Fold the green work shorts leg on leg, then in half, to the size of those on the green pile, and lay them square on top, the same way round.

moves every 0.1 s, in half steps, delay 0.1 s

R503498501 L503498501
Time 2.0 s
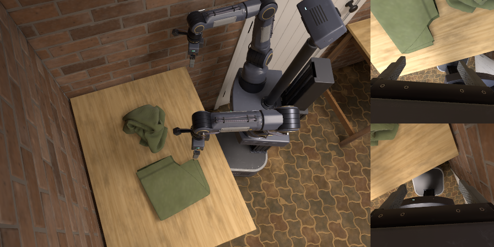C567 R524787461500600500504500600110e598727486 L527788348500600500504500600110e605730354

L497504503500504500500
L487512506500512500496
L478518511500518500500
L473520513500520500497
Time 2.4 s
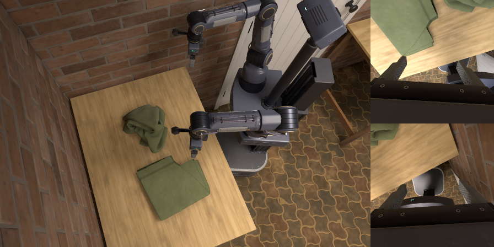C567 R524787461500600500504500600110e598727486 L524791349500600500512500599106e602730354

R503500501 L469524514500524500500
L466528513501526502497
L463530514501528502500
L461530517500528500496
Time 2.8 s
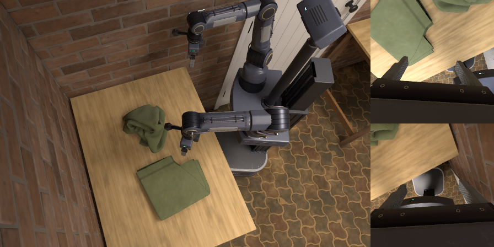C567 R524787461500600500504500600110e598727486 L516797352500600501531499595100e594732354

L458534518498532501500
L456536519499534503496
L456536519501534502500
L453538517500534500496
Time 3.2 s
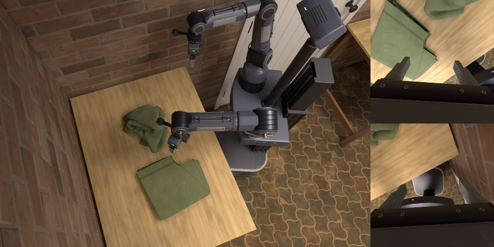C567 R524787461500600500504500600110e598727486 L506805355500600500553500585092e583735354

L451538518500536500500
L450540521501538502496
L450540521501538502500
L452540520500538500496
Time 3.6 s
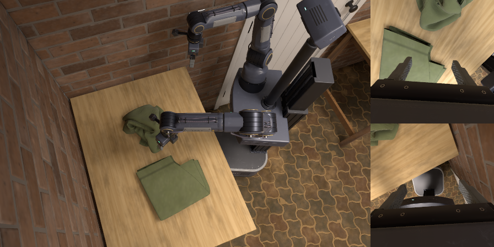C567 R524787461500600500504500600110e598727486 L493815360500600500577499563080e571741355

L452538520498536501500
L452538520499536503496
L452538520501536502500
L453536517500534500497
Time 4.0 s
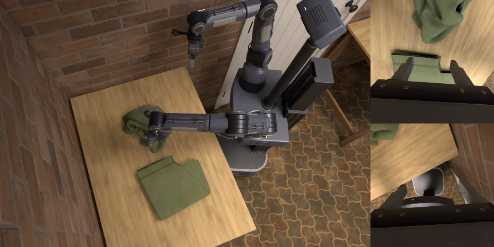C567 R524787461500600500504500600110e598727486 L482824363500600500592500540073e560749356

L456536519500534500500
L458534518501532502497
L461532517501530502500
L463530516501528502500
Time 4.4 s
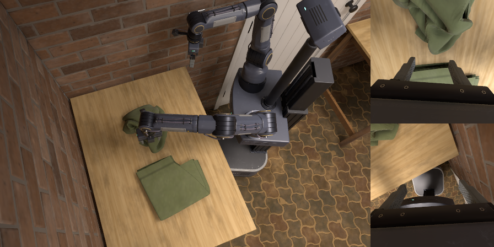C567 R524787461500600500504500600110e598727486 L473831366500600500598500520070e550759359

L465528516501526502500
L468526512498524501496
L472522511498522501500
L476518510501518502500
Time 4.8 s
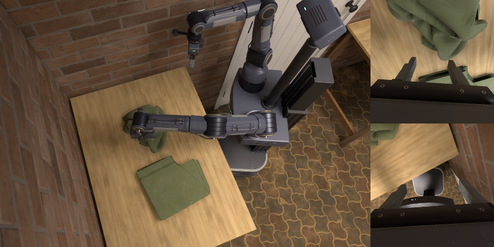C567 R524787461500600500504500600110e598727486 L466837369500600500600500501066e543768362

L485512507501512502500
hold
hold
hold
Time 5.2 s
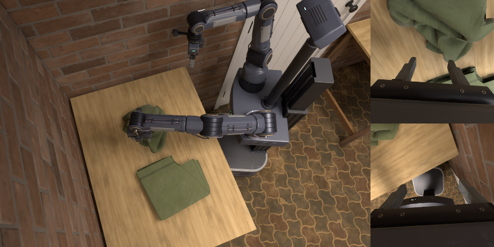C567 R524787461500600500504500600110e598727486 L464838370500600500600500496066e542770363

L502498499
L502498499500502500500
L499502504500506500500
L496506508500512500495
L495514510500518500500
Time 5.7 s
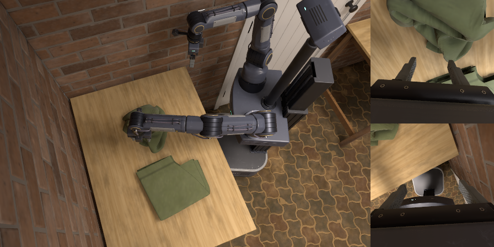C567 R524787461500600500504500600110e598727486 L463839370500600500600500493066e541772363

L495520510500520500492
L497530509500522500500
L499538509498524501494
L500542506498522501500
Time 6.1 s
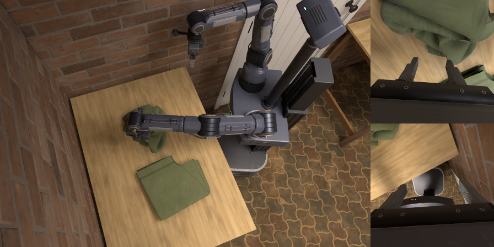C567 R524787461500600500504500600110e598727486 L462845372500600500597500477056e539775364

L502544506500518500500
L503544503500514500500
L503540503500510500500
L503524503
